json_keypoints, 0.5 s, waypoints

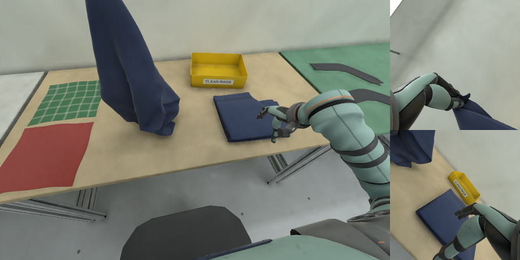R 361 -317 139, 0 0 -100, 100 0 0, 81, tips 13 -10 103, 18 89 104, 3 90 105. L 563 76 499, 76 6 -65, -65 12 -75, 0, tips 13 -33 106, 18 -43 106, 3 -41 106. Base. Head -12 49. Camera 121 -17 533, 57 -13 -81, -20 -98 2
{"right": {"points": [361.7, -317.3, 259.3, 311.2, -317.2, 139.4, 411.8, -317.3, 139.2], "thumb": [12.6, -10.3, 103.3], "index": [17.8, 89.0, 104.3], "middle": [3.4, 89.6, 105.3]}, "left": {"points": [472.4, 69.5, 577.6, 556.7, 77.5, 492.0, 569.8, 75.1, 507.0], "thumb": [12.9, -33.1, 105.6], "index": [18.0, -43.2, 105.8], "middle": [2.8, -41.0, 106.0]}, "base": [0.0, 0.0, 0.000], "head": [-0.201, 0.848]}

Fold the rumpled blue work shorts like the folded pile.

{"right": {"points": [361.4, -317.3, 259.2, 310.9, -317.2, 139.3, 411.5, -317.2, 139.1]}, "left": {"points": [481.8, 44.5, 607.2, 569.6, 71.6, 529.3, 581.4, 72.4, 545.4], "thumb": [17.9, -70.1, 84.9], "index": [15.1, -18.1, 91.8], "middle": [4.7, -28.6, 98.4]}, "base": [0.0, -0.3, 0.000]}
